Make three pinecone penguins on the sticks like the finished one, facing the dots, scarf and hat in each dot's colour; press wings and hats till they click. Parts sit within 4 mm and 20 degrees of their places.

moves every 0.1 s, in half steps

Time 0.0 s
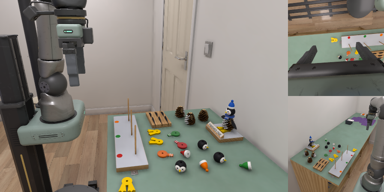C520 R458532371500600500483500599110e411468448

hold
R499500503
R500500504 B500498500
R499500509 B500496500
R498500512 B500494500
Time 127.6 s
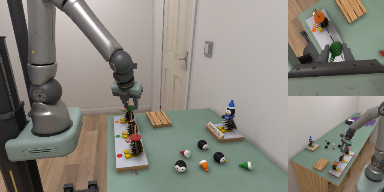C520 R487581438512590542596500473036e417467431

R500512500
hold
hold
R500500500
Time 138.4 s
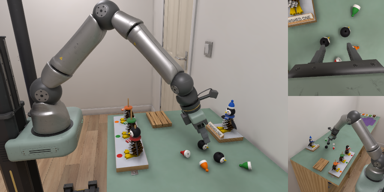C520 R560599406543590503507500400060e467491438

R586526453499510498500
R561516464
R536510478
R516504487
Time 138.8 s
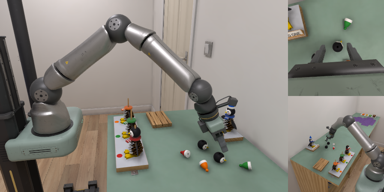C520 R572603400544590502504500400060e478503436

hold
hold
hold
R499528498
R499554498
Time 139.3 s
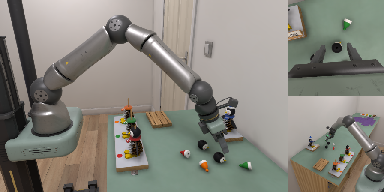C520 R572605399544590501504500400060e479504435

R501560497
R500548500
R500536500
R500524500
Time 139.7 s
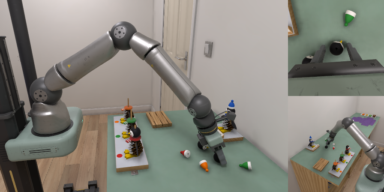C520 R572616399544590501504500400060e482509433

R500512500
hold
R500500500
hold
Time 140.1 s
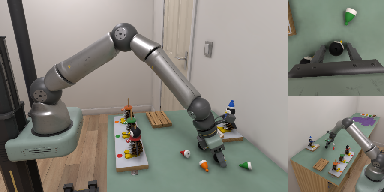C520 R572618399544590501504500400060e483510432

R500500500500500500473
hold
hold
hold
R498496501
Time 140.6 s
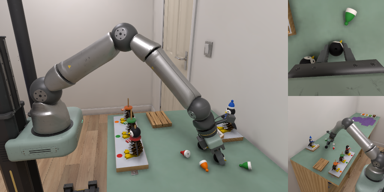C520 R572618399544590501504500400038e483510432

R486474508500496500500
R471452514500490500500
R454448526500468500500
R444460532501444502500
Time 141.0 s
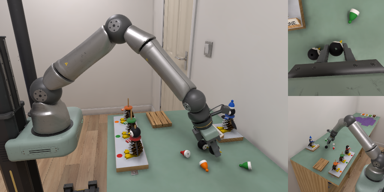C520 R566609403544590506516499401038e477501431

R446470532501434502500
R453476528503430501500
R456480525502430499500
R456482523500430500500
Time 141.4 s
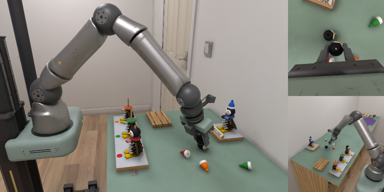C520 R555603409535590527563500422038e470495422

R454482526500430500500
R454480524501430502500
R453480522501432502500
R455482521500432500500
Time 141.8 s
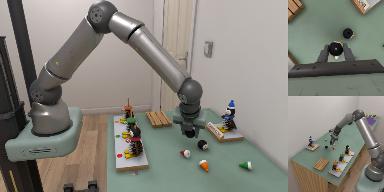C520 R545599414515590541594500465038e468493418

R454482519500430500500
R454482519501430502500
R452482520501432502500
R451482518500432500500
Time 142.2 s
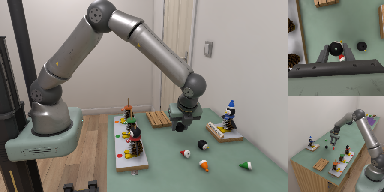C520 R534595419492590543598500518038e467493418

R452482516500432500500
R454482515501432502500
R456480514501432502500
R456482514500432500500
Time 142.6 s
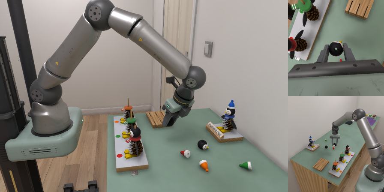C520 R524591422471590533575500566038e465491420

R456482514500432500500
R455480512500432500500
R457482512500430500500
R459482511498432501500
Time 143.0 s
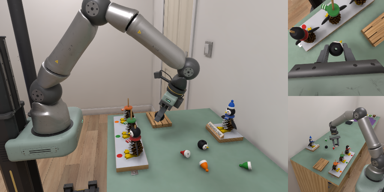C520 R514587425459590514531499595038e461487425

R460482513498432501500
R460482513500432500500
R460482513500432500500
R462482512500432500500
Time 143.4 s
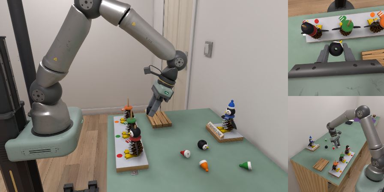C520 R505583428457590491479500598038e454481430

R462482512500432500500
R459482515500432500500
R447482523500440500500
R436484529500452500500
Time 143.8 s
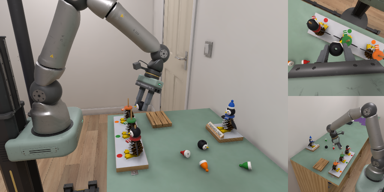C520 R495579431468590471433500575038e441474434

R447494523500472500500
R466506517
R484510509499500503500
R494508502
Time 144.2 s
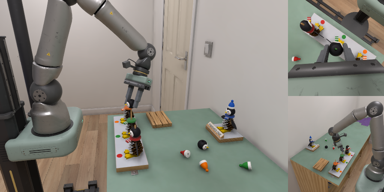C520 R486579435471590467424500566038e434471435

R500506500
hold
hold
hold
R502504499502502499500
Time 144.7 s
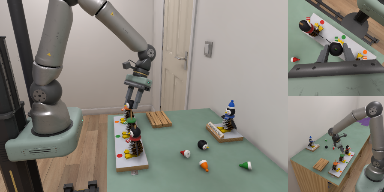C520 R486580435471590467425500566038e435472435

R502508499502504499500
R501512497
R500514500499502498500
R500520500
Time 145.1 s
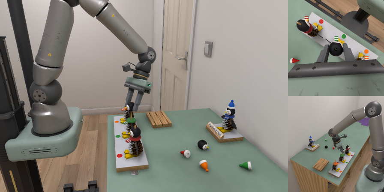C520 R486583435471590468426500567038e436472435

R500528500500500500500
R500530500
R500528500
R500526500
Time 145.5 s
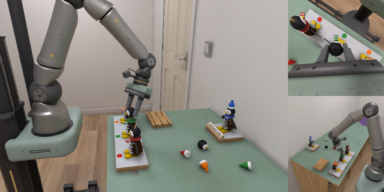C520 R486589435471590468426500567038e440474436

R500524500
R500516500
R500510500
hold
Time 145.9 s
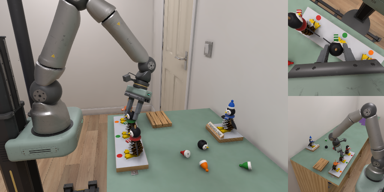C520 R486593435471590468426500567038e443475436

hold
hold
R502500499500500500518
hold
hold
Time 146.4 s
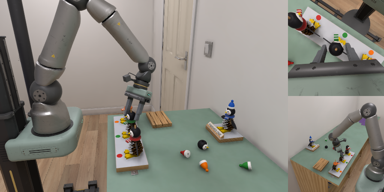C520 R486593435471590468426500567056e443475436

hold
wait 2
R508474509500500500504
R523448518500498500500
R555442516500484500500
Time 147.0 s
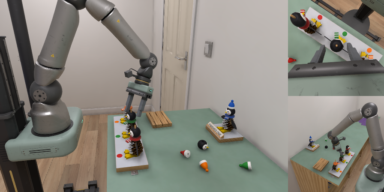C520 R489587437471590468426500567060e441474436

R585452505500468500500
R603482487500452500500
R612514472500442500500
R613534465500438500500
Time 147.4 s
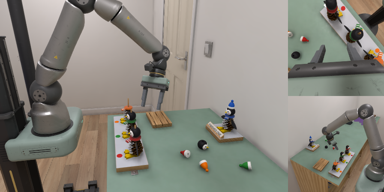C520 R511582435483590460408499538060e449478436

R611542464499436498500
R611544464499436498500
R611546464499436498500
R611546464499436498500
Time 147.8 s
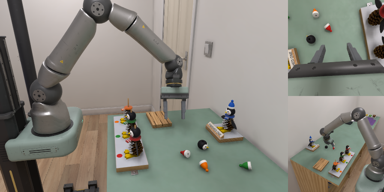C520 R535591427503590457400499491060e462487433

R609544465499438498500
R602542470501450497500
R588538472501468497500
R561528481499484498500
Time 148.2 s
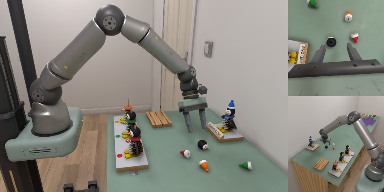C520 R557600420519590461410500456060e473497427

R537516489
R516506496
R503504497502500499500
hold
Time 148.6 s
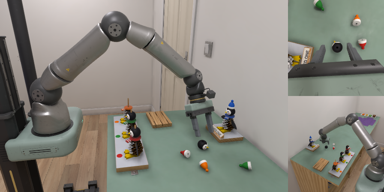C520 R562602418520590461411500454060e476501426

R500500500
R500504500
R499528498
R499552498e520524496
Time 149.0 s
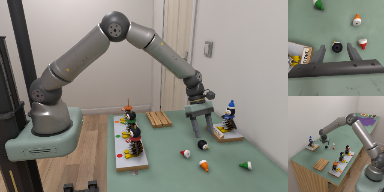C520 R562605418521590461411500454060e477502426

R500558500
R497550499
R498536501
R500524500
